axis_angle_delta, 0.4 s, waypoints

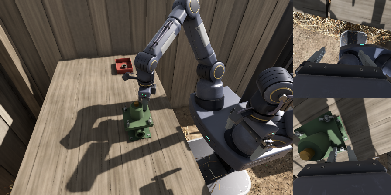R 444 -113 86, 0 0 -100, -40 -92 0, 33. L 220 220 173, 0 0 -100, 0 -100 0, 110. Base. Camera 607 440 641, -22 -72 -66, -96 29 0

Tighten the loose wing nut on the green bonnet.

right position: 0.0 0.0 0.0; rotation: -0.11 0.23 0.97 0.5; gripper: 4.4
left position: 0.0 0.0 0.0; rotation: 0.54 -0.84 -0.04 0.1
base: 0.0 0.0 0.0
